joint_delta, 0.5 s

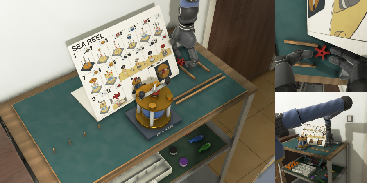R joints 110 48 -124 104 -68 7 148, 751 -361 23, 1 -1 -100, 100 -7 1, 48, tips 0 -36 159, 15 35 160, -15 35 160. Torso joints 674. Base. Camera 54 594 1039, 49 -49 -72, -70 -72 1

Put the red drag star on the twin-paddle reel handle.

R492500500497505494498501t500500501i500501500m500500500 B500500500
